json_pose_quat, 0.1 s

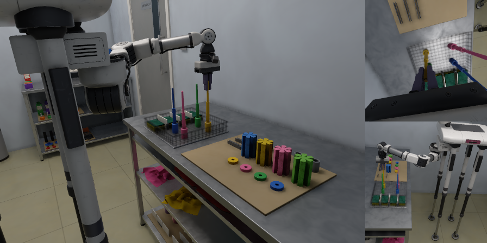R 743 177 230, -1 0 -100, -100 0 1, 8. Base. Camera 66 -739 471, 47 81 -33, 85 -52 -5
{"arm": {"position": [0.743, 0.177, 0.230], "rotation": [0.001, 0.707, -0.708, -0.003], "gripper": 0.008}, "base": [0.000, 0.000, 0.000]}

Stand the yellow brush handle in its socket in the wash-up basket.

{"arm": {"position": [0.742, 0.177, 0.210], "rotation": [0.001, 0.707, -0.707, -0.003], "gripper": 0.000}}
